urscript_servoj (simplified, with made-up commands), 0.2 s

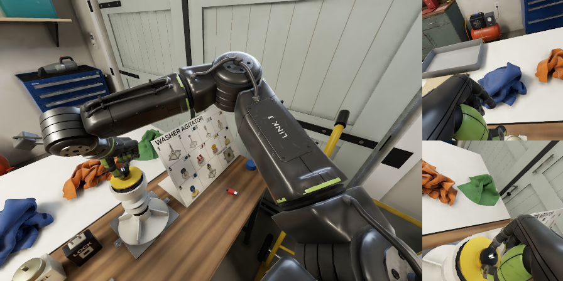R joints 117 15 -106 98 80 -93 113, 501 -51 1065, 0 -1 -100, 84 -55 0, 12, tips 14 28 124, 15 65 125, 7 45 62, -10 43 56, -22 42 51. L joints 104 62 -93 121 61 -80 102, 503 248 1062, 20 -28 -94, -82 -57 -1, 18, tips 15 -23 124, 15 -70 126, 6 -43 74, -10 -41 66, -22 -39 60. Torso joints 415. Base. Head -37 35. Camera 92 -52 1401, 65 -49 -58, -60 -80 0
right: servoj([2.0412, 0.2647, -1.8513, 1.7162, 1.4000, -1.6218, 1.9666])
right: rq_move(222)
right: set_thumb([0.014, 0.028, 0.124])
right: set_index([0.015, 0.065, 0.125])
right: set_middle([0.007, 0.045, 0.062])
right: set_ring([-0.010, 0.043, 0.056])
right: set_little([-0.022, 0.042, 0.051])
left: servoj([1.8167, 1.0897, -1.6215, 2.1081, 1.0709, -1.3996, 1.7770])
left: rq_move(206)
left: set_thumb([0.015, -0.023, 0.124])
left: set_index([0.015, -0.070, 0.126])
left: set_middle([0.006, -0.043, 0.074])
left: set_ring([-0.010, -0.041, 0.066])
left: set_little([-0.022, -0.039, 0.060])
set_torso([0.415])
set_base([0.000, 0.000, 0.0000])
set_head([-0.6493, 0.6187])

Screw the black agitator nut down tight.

right: servoj([2.0372, 0.2474, -1.8522, 1.6894, 1.4140, -1.6480, 1.9997])
right: rq_move(255)
right: set_thumb([0.021, 0.052, 0.116])
right: set_index([0.018, 0.044, 0.117])
right: set_ring([-0.011, 0.043, 0.056])
right: set_little([-0.021, 0.041, 0.052])
left: set_little([-0.021, -0.039, 0.060])
set_base([0.000, 0.000, 0.0003])
